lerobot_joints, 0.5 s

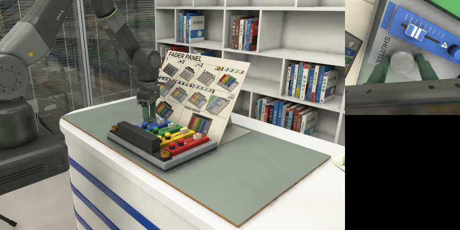R joints -7 51 94 0 35 67, 536 -10 54, 0 0 -100, -87 -50 0, 53. Torso joints 449. Base. Camera -120 -880 465, 62 70 -34, 75 -67 -1
{"j1.pos": -6.6, "j2.pos": 51.4, "j3.pos": 93.6, "j4.pos": 0.0, "j5.pos": 35.1, "j6.pos": 66.9, "grip.pos": 48, "t1.pos": 448.7, "forward.pos": 0.0, "left.pos": 0.0, "turn_left.pos": 0.0}

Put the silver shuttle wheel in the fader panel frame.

{"j1.pos": -6.6, "j2.pos": 48.8, "j3.pos": 93.9, "j4.pos": 0.0, "j5.pos": 37.3, "j6.pos": 66.9, "grip.pos": 47, "t1.pos": 449.0, "forward.pos": 0.0, "left.pos": 0.0, "turn_left.pos": 0.0}
